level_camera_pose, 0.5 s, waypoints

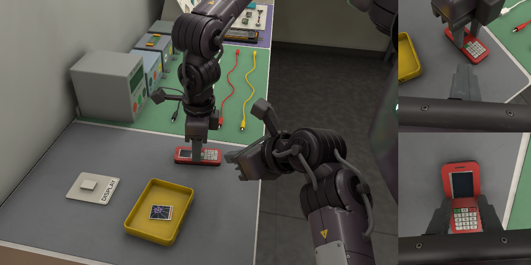R 3 517 546, -1 100 0, 7 0 100, 36. L 74 457 463, -51 64 57, 75 0 66, 0. Base. Camera 544, 1 65 76, 100 -1 0
R501629386499600500507500600036 L518614366449564557575500566000 B500500500

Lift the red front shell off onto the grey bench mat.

R501632386499600500507500600036
